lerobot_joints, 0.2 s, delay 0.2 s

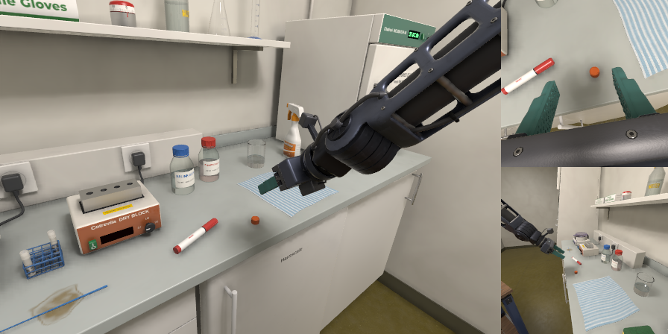R joints -60 17 -3 124 -128 14 -40, 554 500 147, 55 51 -66, 68 -74 -1, 61. Camera 45 508 404, 91 9 -40, 12 -99 5
{"j1.pos": -60.2, "j2.pos": 16.9, "j3.pos": -2.5, "j4.pos": 124.0, "j5.pos": -128.2, "j6.pos": 13.7, "j7.pos": -39.9, "grip.pos": 55}

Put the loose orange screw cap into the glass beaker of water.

{"j1.pos": -39.2, "j2.pos": 22.4, "j3.pos": 16.8, "j4.pos": 124.9, "j5.pos": -161.3, "j6.pos": 21.1, "j7.pos": -20.3, "grip.pos": 55}
